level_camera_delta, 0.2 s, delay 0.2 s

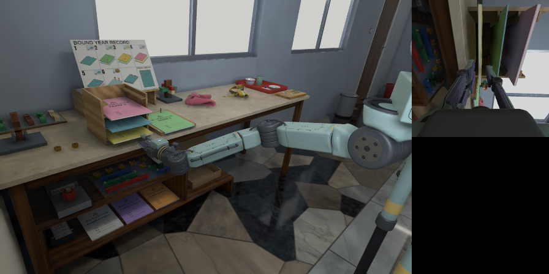R -233 485 975, -66 3 75, -2 -100 2, 23. Base. Camera 521, 3 42 91, 100 -6 0

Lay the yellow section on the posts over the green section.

R450501531502500503497 B500500500
